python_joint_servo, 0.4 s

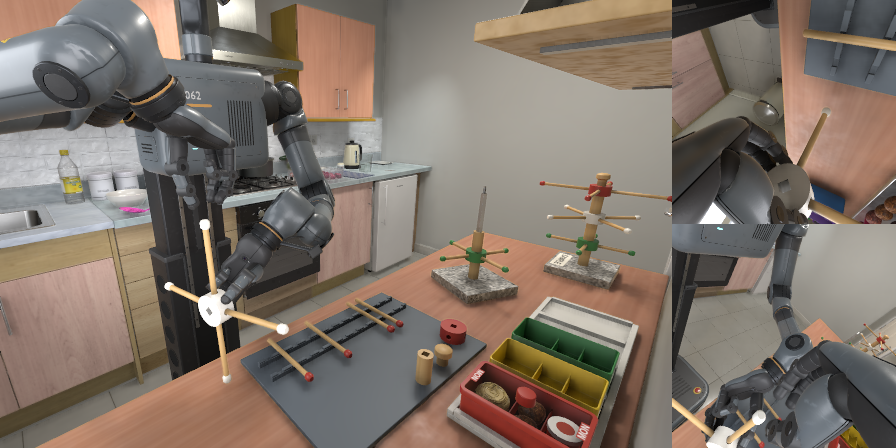R joints 21 80 -15 113 -61 84 113, 393 -206 362, 0 0 -100, -17 99 1, 22, tips 17 27 123, 25 66 125, 6 66 124, -13 40 66. L joints 18 12 -44 93 -118 65 1, 388 -198 167, 37 -89 -25, 70 10 70, 46, tips 16 -11 124, 26 -73 124, 6 -73 125, -14 -43 56. Torso joints 831. Base. Camera 872 -457 474, -62 72 -30, 76 65 0
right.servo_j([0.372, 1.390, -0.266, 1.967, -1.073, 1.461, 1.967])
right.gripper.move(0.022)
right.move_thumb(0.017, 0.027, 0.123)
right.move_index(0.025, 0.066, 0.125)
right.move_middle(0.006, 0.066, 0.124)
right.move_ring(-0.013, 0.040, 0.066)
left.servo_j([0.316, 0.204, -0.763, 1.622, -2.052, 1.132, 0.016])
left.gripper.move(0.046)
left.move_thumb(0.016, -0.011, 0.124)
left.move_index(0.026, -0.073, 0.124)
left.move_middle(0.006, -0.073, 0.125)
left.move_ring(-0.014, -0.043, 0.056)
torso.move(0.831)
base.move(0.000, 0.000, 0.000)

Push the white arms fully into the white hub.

right.servo_j([0.369, 1.385, -0.273, 1.964, -1.081, 1.456, 1.961])
right.gripper.move(0.012)
right.move_thumb(0.017, 0.032, 0.123)
right.move_index(0.024, 0.060, 0.124)
right.move_middle(0.006, 0.062, 0.124)
right.move_ring(-0.013, 0.041, 0.066)
left.servo_j([0.336, 0.219, -0.779, 1.609, -2.021, 1.112, 0.019])
left.gripper.move(0.030)
left.move_thumb(0.021, -0.056, 0.111)
left.move_index(0.025, -0.053, 0.118)
left.move_middle(0.005, -0.053, 0.117)
